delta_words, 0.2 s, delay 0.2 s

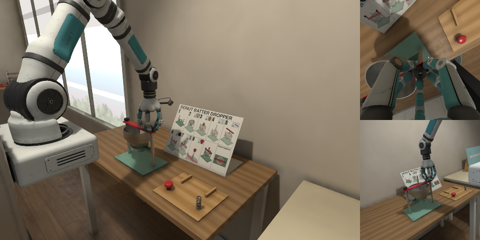R -142 380 1014, 0 100 0, -68 0 -74, 35, tips 0 -26 147, 24 -8 146, 15 21 147, -15 20 146, -24 -8 147. Base. Camera 609, 0 32 95, 100 1 0

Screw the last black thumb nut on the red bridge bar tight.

R down 1 cw 11 close 12t500507500i495503500m495493499r503497500l508503499 B500500500
